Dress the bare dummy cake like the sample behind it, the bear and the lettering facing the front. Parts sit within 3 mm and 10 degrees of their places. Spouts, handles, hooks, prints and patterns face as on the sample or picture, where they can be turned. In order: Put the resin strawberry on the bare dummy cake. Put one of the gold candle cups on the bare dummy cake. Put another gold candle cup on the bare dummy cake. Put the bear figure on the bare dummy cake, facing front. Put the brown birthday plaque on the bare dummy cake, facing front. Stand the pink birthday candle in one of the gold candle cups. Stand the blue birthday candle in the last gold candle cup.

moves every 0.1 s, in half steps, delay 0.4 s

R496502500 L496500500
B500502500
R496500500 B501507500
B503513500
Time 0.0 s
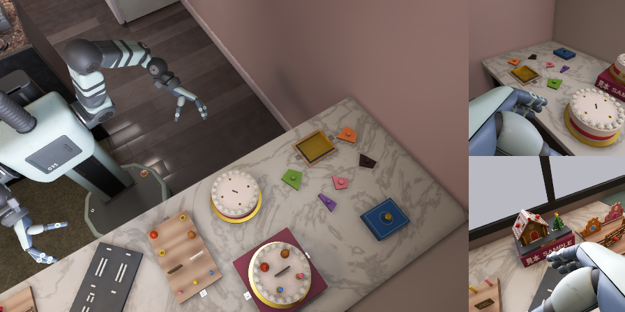C564 R368706285582557498481524405081t513490603i518589604m503590605r489590602e274653294 L452718394501566425402486486081t513510603i518411604m503411605r489410602e388643397

B505520500
B506527500
B506534500
B507540500
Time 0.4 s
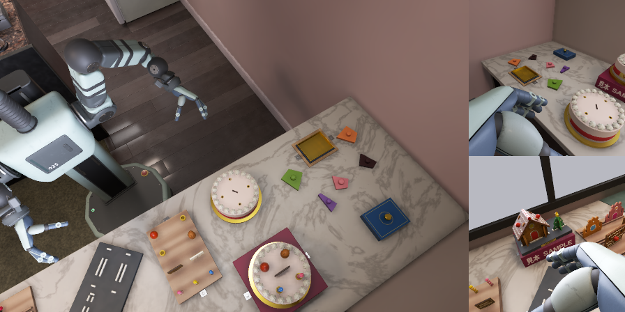C564 R369706286582557498481524405081t513490603i518589604m503590605r489590602e275653294 L452718395501566425402486486081t513510603i518411604m503411605r489410602e389643398

B509545499
B510549499
B511554500
B511558500
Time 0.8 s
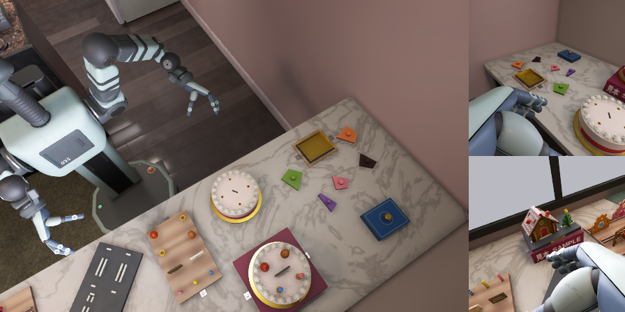C564 R380706292582557498481524405081t513490603i518589604m503590605r489590602e285653300 L464718401501566425402485486081t513510603i518411604m503411605r489410602e399643403

B512561499
B513564499
B513565500
B513567500
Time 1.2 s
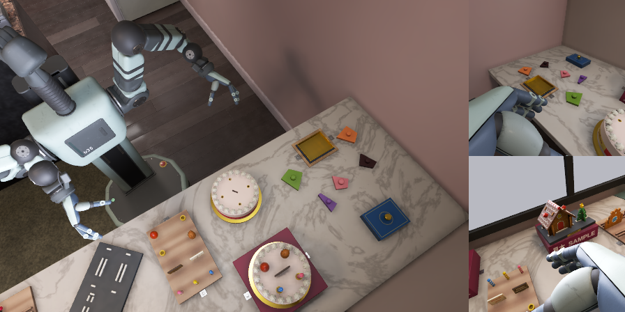C564 R400706302582557498481524405081t513490603i518589604m503590605r489590602e303653310 L484718411501566425402485486081t513510603i518411604m503411605r489410602e417643413

B514568500
B514568499
B514567499
B513565499
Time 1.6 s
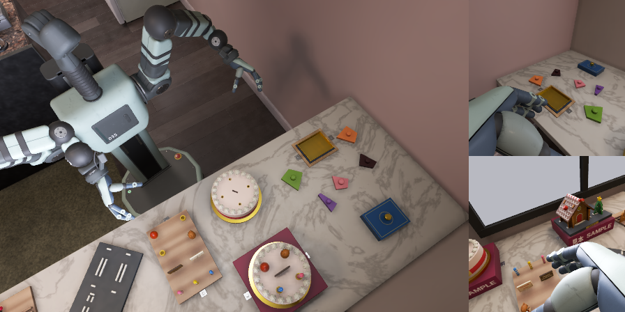C564 R422706316582557498481524405081t513490603i518589604m503590605r489590602e329653323 L506717425501566425402486486081t513510603i518411604m503411605r489410602e443643426

B512563500
B512560500
B512557500
B511552500
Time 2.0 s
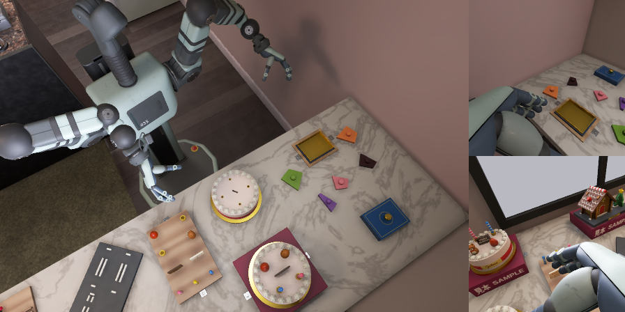C564 R450707330582557498481524405081t513490603i518589604m503590605r489590602e356653337 L534718438501566425402485486081t513510603i518411604m503411605r489410602e470643440

B509547500
B508542499
B507537499
B506531500
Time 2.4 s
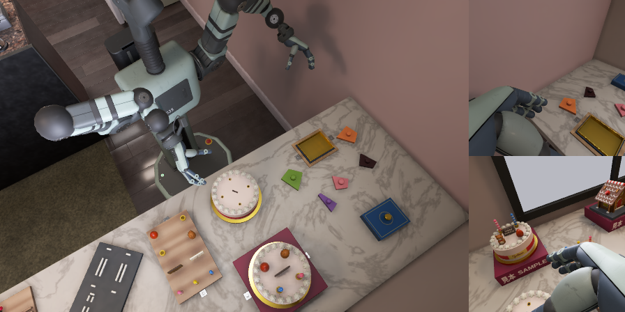C564 R473707342582557498481524405081t513490603i518589604m503590605r489590602e379653350 L557718451501566425402485486081t513510603i518411604m503411605r489410602e493643452

B505525500
B504518500
B502511500
hold
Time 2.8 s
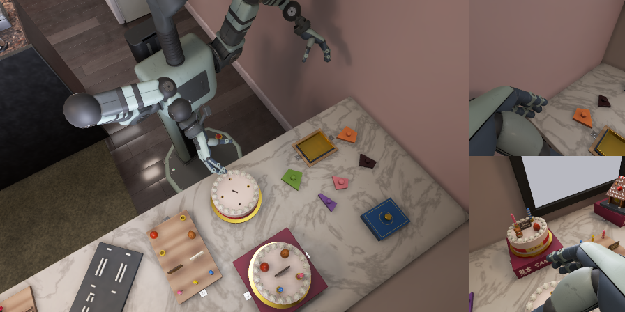C564 R487706351582557497480524405081t513490603i518589604m503590605r489590602e395653359 L572718459501566425402485486081t513510603i518411604m503411605r489410602e509643461

hold
hold
hold
hold
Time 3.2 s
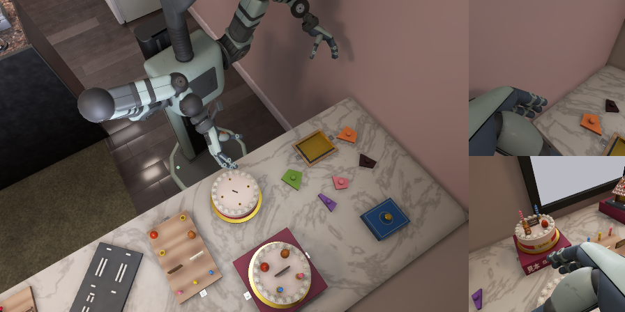C564 R494707354582557497480524405081t513490603i518589604m503590605r489590602e403653363 L579718462500566425402485486081t513510603i518411604m503411605r489410602e517643465

hold
hold
hold
hold
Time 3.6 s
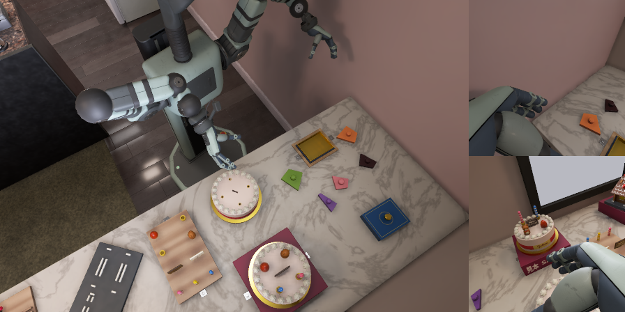C564 R493707354582557498480524405081t513490603i518589604m503590605r489590602e403653363 L578718462501566425402485486081t513510603i518411604m503411605r489410602e517643465

E492500
E469500
E436499
E402499
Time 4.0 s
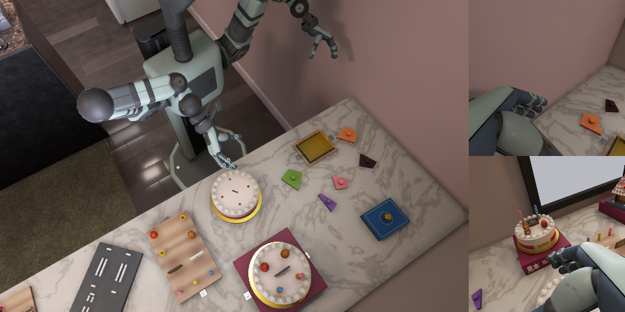C564 R494707354582557498480524405081t513490603i518589604m503590605r489590602e403653363 L578718462501566425402485486081t513510603i518411604m503411605r489410602e517643465

E378498
E371498
E380498
E405499
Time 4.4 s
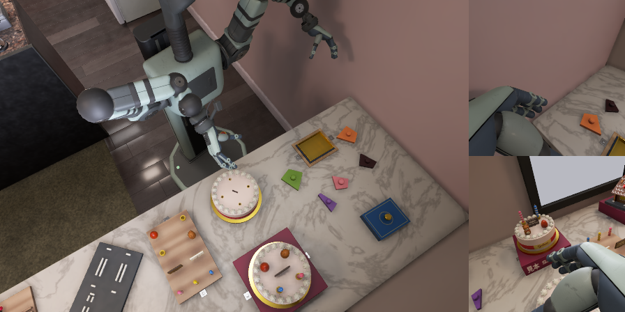C564 R494707354582557498480524405081t513490603i518589604m503590605r489590602e403653363 L578718462501566425402485486081t513510603i518411604m503411605r489410602e517643465

E441500
hold
hold
hold
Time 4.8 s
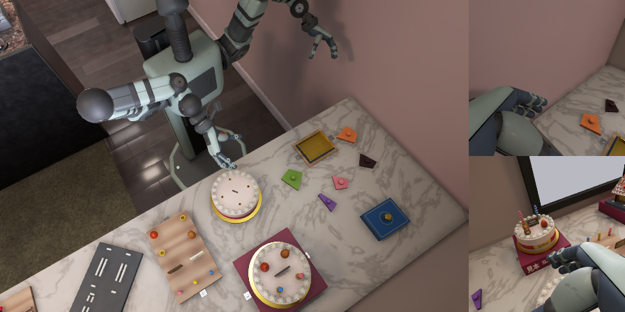C564 R493707354582557498480524405081t513490603i518589604m503590605r489590602e403653363 L578718462501566425402485486081t513510603i518411604m503411605r489410602e517643465

hold
hold
hold
hold
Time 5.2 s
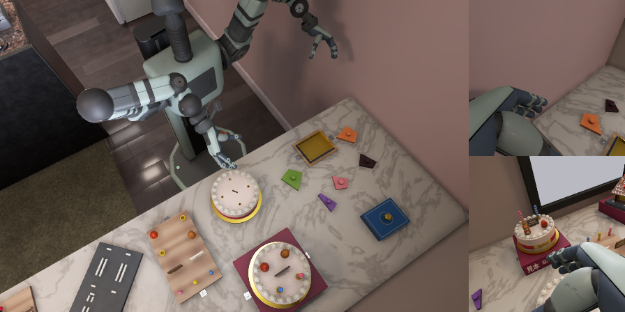C564 R494707354582557498480524405081t513490603i518589604m503590605r489590602e403653363 L578718462501566425402485486081t513510603i518411604m503411605r489410602e517643465

Rr500499500
Ri501500500m501500500r500483501
Ri502500500r501456489
Rm502500500r502446464
Rr502463455
Rr501486465
Rr501499484
hold
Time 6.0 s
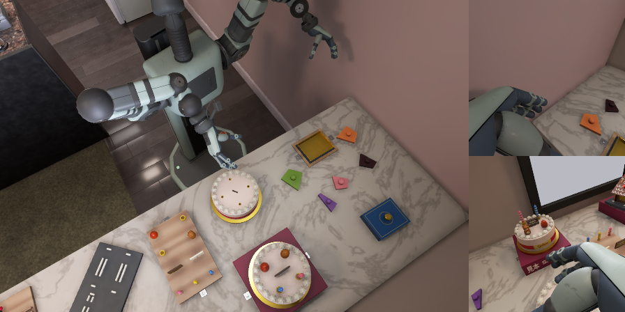C564 R494707354582557498480524405081t513490603i519589604m504590605r490559599e403653363 L578718462501566425402485486081t513510603i518411604m503411605r489410602e517643465

Rr500500498
R498498500
R497496495500498500500
R494494489500496502500
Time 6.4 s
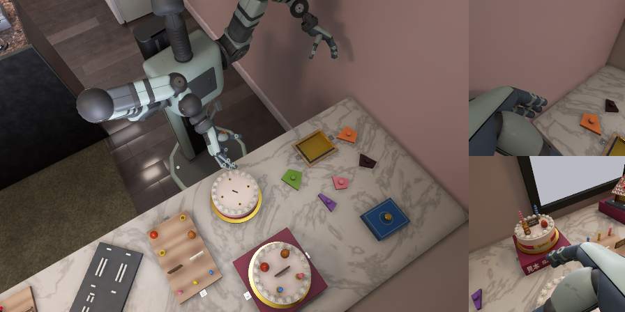C564 R494707354582557498480524405081t513489603i520589604m505590605r492534557e403653363 L578718462501566425402485486081t513510603i518411604m503411605r489410602e517643465

R489490482497494504500e482520478
R486488475497492506500e475526473
R484486468497490506500e467534469
R477486461497488506500e459540468
R470486452495488507500e453546467
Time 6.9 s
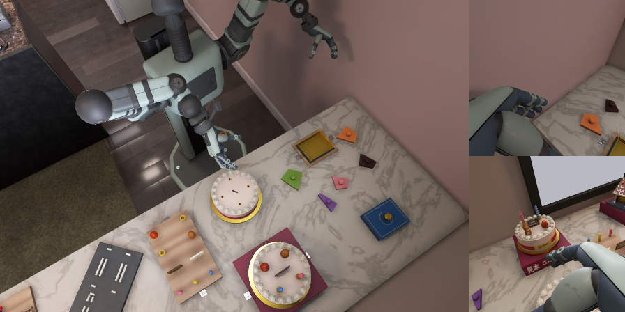C564 R493706353582557499482524405081t513489603i520589604m505590605r491534556e401654362 L578718462501566425402485486081t513510603i518411604m503411605r489410602e517643465

R462490442495486507500e449554468
R451494436494486509500e443564469
R440500428492486509500e439568476
R431508424492486511500e438574482
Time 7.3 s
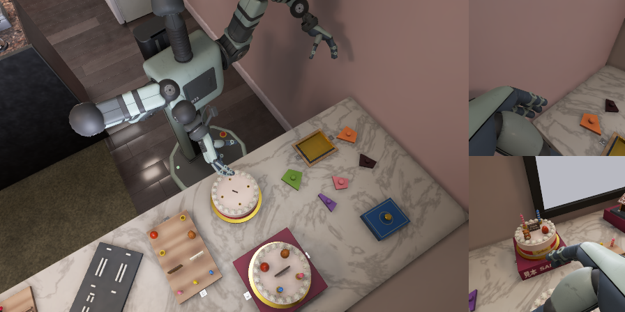C564 R490703346579561503488521403081t513489603i520589604m505590605r491534556e395661356 L578718462501566425402485486081t513510603i518411604m503411605r489410602e517644465

R421516422492488511500e437578488
R409526420490488512500e436580496
R398534424489488514500e436580506
R389544430489488514500e440580515
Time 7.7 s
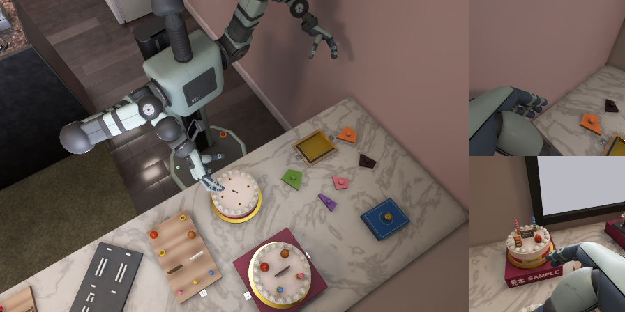C564 R481702332575566508497517401081t513489603i520589604m505590605r491534556e382674349 L578718462501566425402485486081t513510603i518411604m503411605r489410602e517643465

R384552437491490515500e441578523
R378558444491490515500
R378562457491490517500
R380564467491492517500
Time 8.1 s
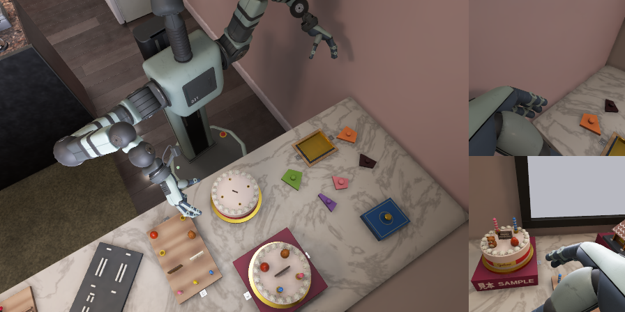C564 R462707315568572511505510401081t513489603i520589604m505590605r491534556e368691349 L578718462501566425402485486081t513510603i518411604m503411605r489410602e517643465

R384564478493494515500
R390562487493494515500e463550546
R401556496493494513500e467536547
R412550504495494513500
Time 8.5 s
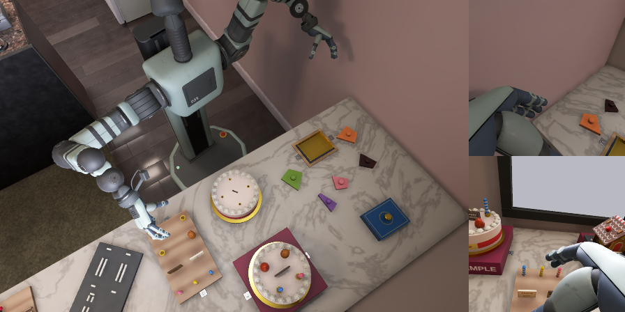C564 R436720303560579511511505401081t513489603i520589604m505590605r491534556e356707355 L578718462501566425402485486081t513510603i518411604m503411605r489410602e517643465

R428542507496496511500
R442534507497496507500
R458524508499498506500
R474514507499498504500
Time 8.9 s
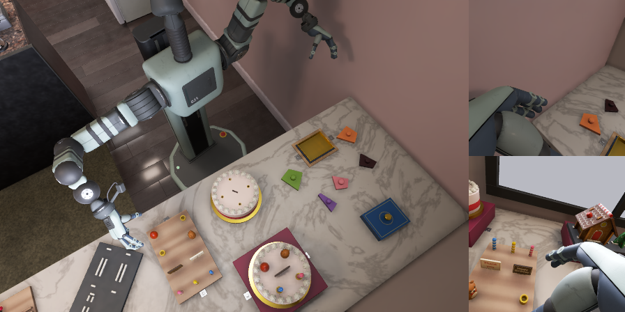C564 R412733298551585509515501401081t513489603i520589604m505590605r491534556e348718365 L578718462501566425402485486081t513510603i518411604m503411605r489410602e517644465

hold
R497500504
hold
hold
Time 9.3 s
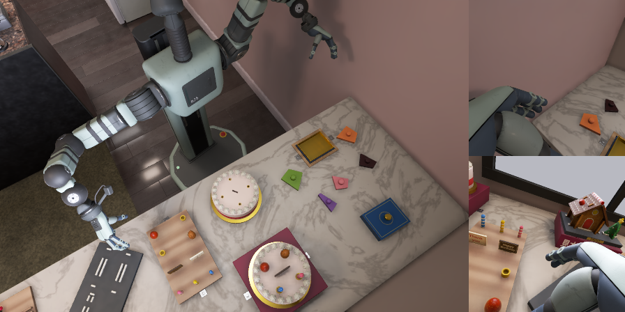C564 R399741299546588509518500402081t513489603i520589604m505590605r491534556e345723371 L578718462501566425402485486081t513510603i518411604m503411605r489410602e517643465

hold
hold
R501496504
hold
R501496504
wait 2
R507512503t500501500i500497501m500499500e494496509
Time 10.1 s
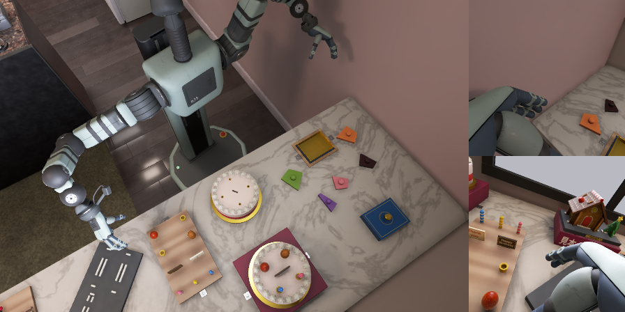C564 R398742300545589509519500402081t513489603i520589604m505590605r491534556e344723372 L578718462501566425402485486081t513510603i518411604m503411605r489410602e517643465

R517532505t500504501i500493501m500496500e491496517
R529558508t500507501i500490501m500492500e490500519
R539576507500502500500t500509501i500489500m500490500e493504517
R543586508t500511501i500490500m500489500
R543584508t500511500i500490500m500489500
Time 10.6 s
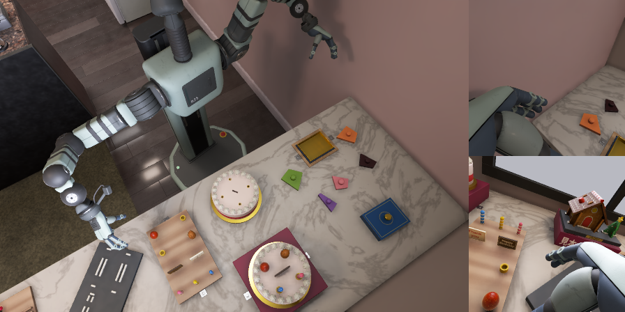C564 R399743300545589509519500402081t513490603i520589604m505590605r491534556e344723373 L578718462501566425402485486081t513510603i518411604m503411605r489410602e517644465

R535568509t500511500i500495500m500490500
R523544506t500503500i500496500m500495500
R511522506t500504500m500496500
Rt500504500i500497500r500500499
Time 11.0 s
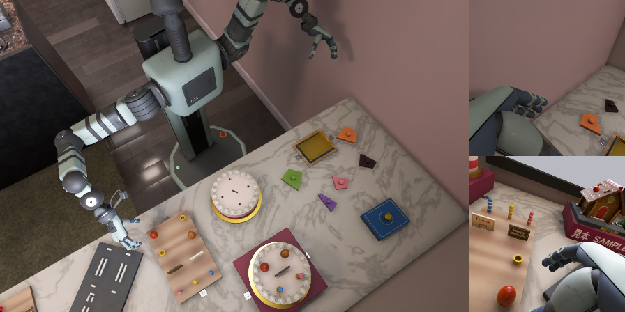C564 R406758301545589509518501402066t513499605i520575605m505579605r491534556e342723376 L578718462501566425402485486081t513510603i518411604m503411605r489410602e517643465

Rt501515499i500493500m500493499r500500498
Rt500501500i501500500m500499500r500500499
Ri500502500m500501500
Rr500500501
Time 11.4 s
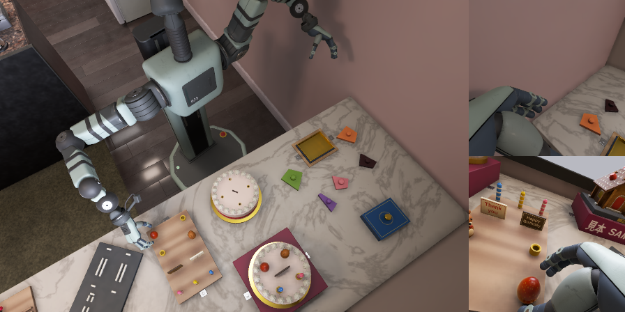C564 R412769302545589509518501402050t513507605i520569605m505570605r491534556e343724376 L578718462501566425402485486081t513510603i518411604m503411605r489410602e517643465

hold
R500500502
R504502501
R506504501
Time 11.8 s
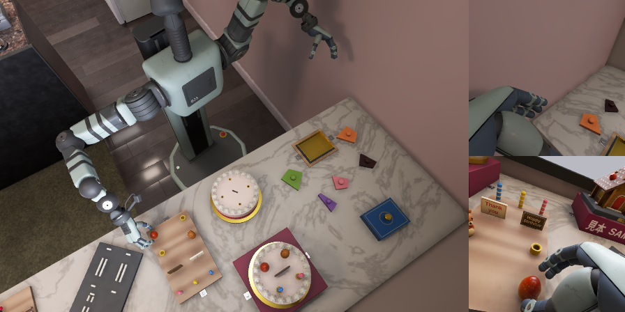C564 R411769302545589509518501402042t513513605i520567606m505567605r491534555e342724376 L578718462501566425402485486081t513510603i518411604m503411605r489410602e517643465

R506506501
R506506503
R506506503
R504504503
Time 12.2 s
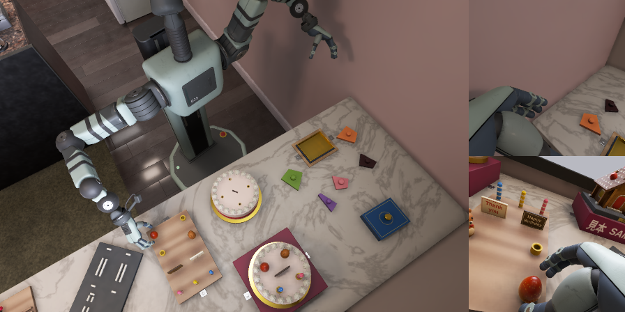C564 R412770302545589509518501402046t513510605i520569605m505569605r491534555e343724376 L578718462501566425402485486081t513510603i518411604m503411605r489410602e517643465

R504506503
R502508502
R500508502
R500506502
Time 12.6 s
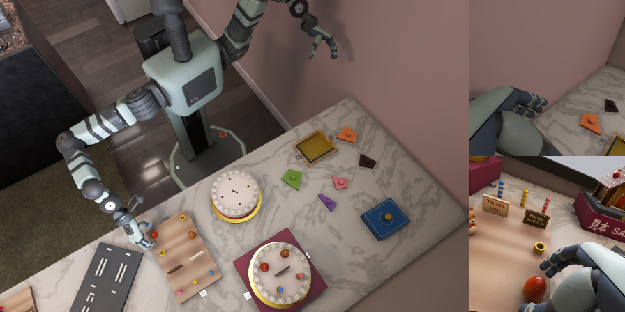C564 R413771302545589509518501402046t513510605i520569605m505569605r491534555e343724375 L578718462501566425402485486081t513510603i518411604m503411605r489410602e517643465

R500508502
R500498502
hold
hold
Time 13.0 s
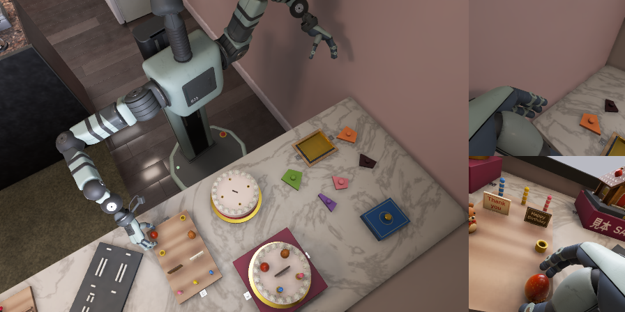C564 R413773302545589509518500402046t513510605i520569605m505568605r491534555e343724375 L578718462501566425402485486081t513510603i518411604m503411605r489410602e517643465

hold
hold
Rm500501501
R499498504t500503500i500497500m500498501
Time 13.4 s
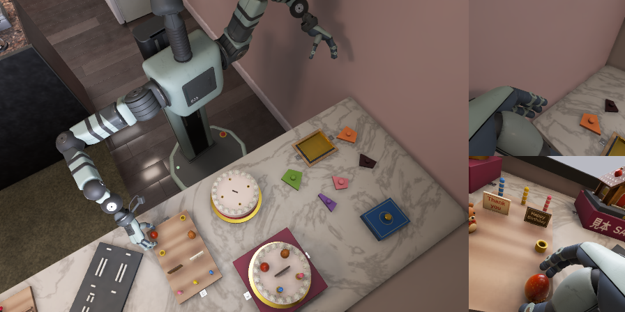C564 R413773302545589509518500402046t513510605i520569605m505568605r491534555e343724375 L578718462501566425402485486081t513510603i518411604m503411605r489410602e517643465

R501496506502498500500t500506500i500495500m500495500
R500494508t500505500
R499496506500500500500t500505500i500495500m500494500
R499498504t500505500i500495500m500495500
Ri500494500m500495500
Rt500505500i500494500m500495500
Rt500505500i500494500m500495500
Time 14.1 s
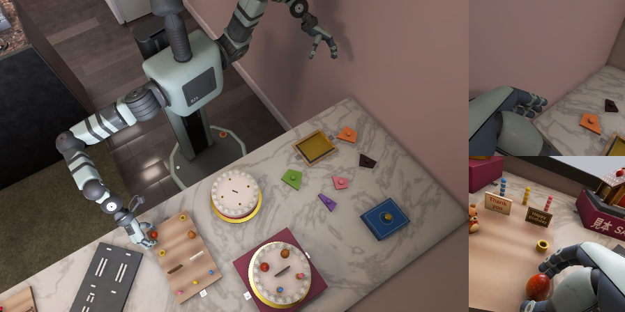C564 R413772302545589510519501402038t513514605i520565606m505565605r491534555e343724375 L578718462501566425402485486081t513510603i518411604m503411605r489410602e517643465

Rt500505500i500494500m500495500
Rt500503499i500498499m500499499
R500496502t501513497i499495498m500495498r500500499
R500490502t502522493i499491497m499491496r500500497
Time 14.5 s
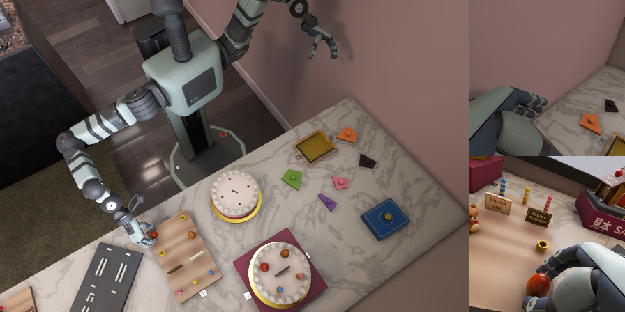C564 R413772303545589509518501402028t513519605i520558606m505559605r491534555e343724375 L578718462501566425402485486081t513510603i518411604m503411605r489410602e517643465

R500478502t502525491i499488496m499489495
R500466502
R506452501500504500500i498487496m500488495r500500498
R524440502500514500500r500500498
